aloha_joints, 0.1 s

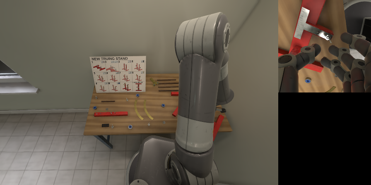R joints -27 36 -55 136 46 41 101, 394 -140 103, 0 0 -100, -100 8 0, 16, tips 0 -20 176, 30 41 178, 0 19 178, -30 2 172. Torso joints 853. Base. Camera 10 173 860, 54 12 -83, 22 -98 0
[-0.476, 0.628, -0.960, 2.381, 0.802, 0.708, 1.770, 0.10, 0.000, -0.020, 0.176, 0.030, 0.041, 0.178, 0.000, 0.019, 0.178, -0.030, 0.002, 0.172, 0.853, 0.000, 0.000, 0.000]

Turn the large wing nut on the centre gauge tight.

[-0.351, 0.553, -0.827, 2.383, 0.716, 0.621, 1.373, 0.10, 0.000, -0.021, 0.176, 0.030, 0.041, 0.178, 0.000, 0.019, 0.178, -0.030, 0.002, 0.172, 0.853, 0.000, 0.000, 0.000]
